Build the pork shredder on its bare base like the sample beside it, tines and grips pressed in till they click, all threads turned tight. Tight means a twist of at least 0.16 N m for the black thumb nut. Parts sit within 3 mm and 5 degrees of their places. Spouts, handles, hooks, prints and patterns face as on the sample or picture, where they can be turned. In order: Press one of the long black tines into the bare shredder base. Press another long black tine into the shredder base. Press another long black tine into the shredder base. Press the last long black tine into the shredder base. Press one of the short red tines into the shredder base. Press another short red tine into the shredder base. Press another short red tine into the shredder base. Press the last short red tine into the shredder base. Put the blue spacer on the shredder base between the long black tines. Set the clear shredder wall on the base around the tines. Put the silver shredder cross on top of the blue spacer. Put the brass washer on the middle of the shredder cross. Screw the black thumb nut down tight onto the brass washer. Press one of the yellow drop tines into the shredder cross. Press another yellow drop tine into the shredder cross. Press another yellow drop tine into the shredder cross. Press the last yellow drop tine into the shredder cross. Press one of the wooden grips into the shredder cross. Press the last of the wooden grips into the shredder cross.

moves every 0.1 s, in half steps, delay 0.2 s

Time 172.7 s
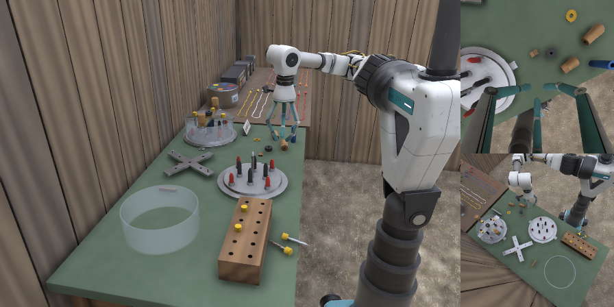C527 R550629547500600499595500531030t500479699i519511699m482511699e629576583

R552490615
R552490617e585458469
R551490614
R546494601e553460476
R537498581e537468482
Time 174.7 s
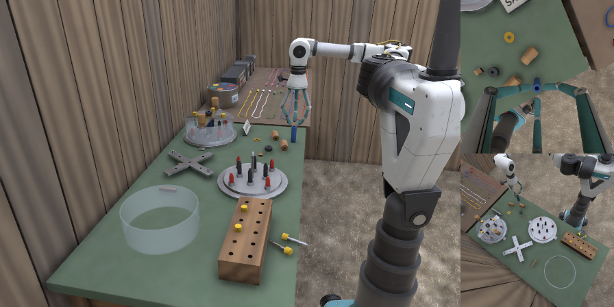C527 R566631585500600500595500531030t500479699i519511699m481511699e655565573

R501528498
R501522498
R502514496e503510499
hold
hold
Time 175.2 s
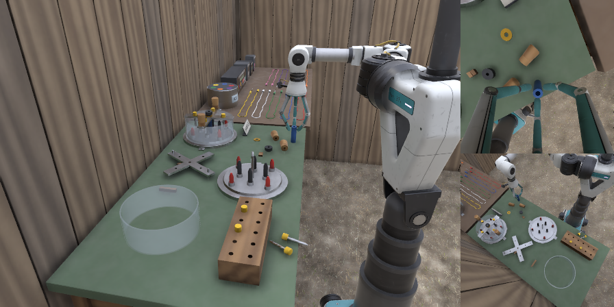C527 R566638584500600500595500531030t500479699i519511699m481511699e655565573

Rt500503500i498499500m502499500
Rt500505500i496498500m503498500
Rt500505500i496498500m504498500
Rt500505500i496498500m504498500
Rt500505500i496498500m503498500
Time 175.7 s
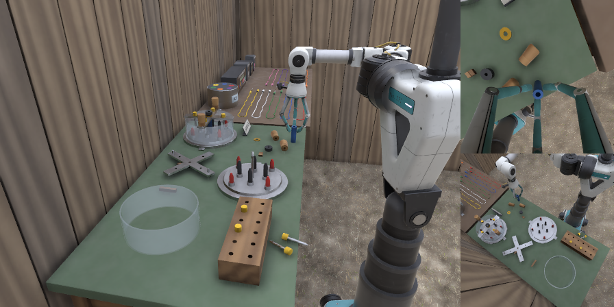C527 R566639584500600500595500531026t500482699i517510699m483510699e655566573

Rt500505500i496497500m503498500
Rt500502499i498498499m502498499
Rt500507497i491494496m509494496
Rt500512495i485490493m515491494
Rt500514495i483489493m517491494
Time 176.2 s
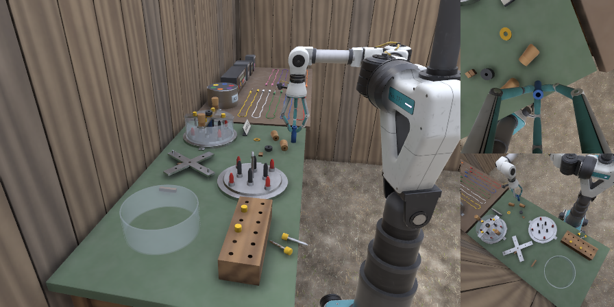C527 R566639584500600500595500531018t500486700i514509700m486508700e655566573

hold
Rt500512496m516492494
hold
hold
R499480497
R497462492
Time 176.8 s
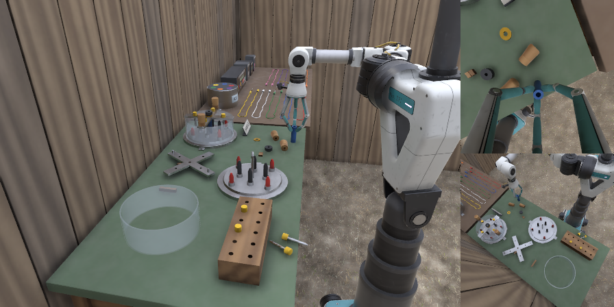C527 R566639584500600500595500531015t500488699i513508699m488507699e655566573

R486446474
R472440452500498500500e473496516
R454444423500496500500e451500526
R444450403500494500500
R437456389498492499500i483489493m517493494
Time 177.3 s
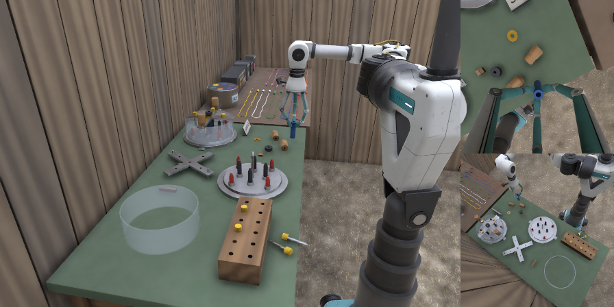C527 R564631581500600500595500531015t500488699i513508699m488507699e653564575

R436458386498492499500
R434458386500492500500e391492535
R434458386500494500500e384494532
R435458384500494500500e375494528
R437458385498494499500
